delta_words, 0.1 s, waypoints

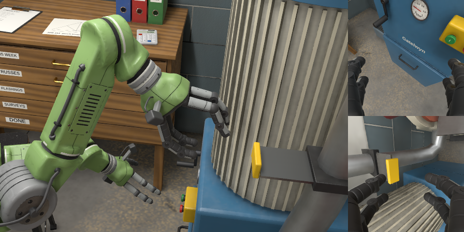R 88 463 631, 73 68 -8, -68 73 7, 62, tips 18 -39 147, 18 38 147, -18 39 146, -18 -39 147. L -49 916 992, 61 70 36, 51 0 -86, 126, tips 19 76 146, 18 -74 147, -18 -74 147, -18 74 147. Camera 1718, 3 55 83, 100 -6 0

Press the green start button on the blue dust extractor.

R right 2 tipaway 0 open 1t500499499i500500500m500499500r500500500 L left 22 up 13 near 6 tipaway 0t500499500
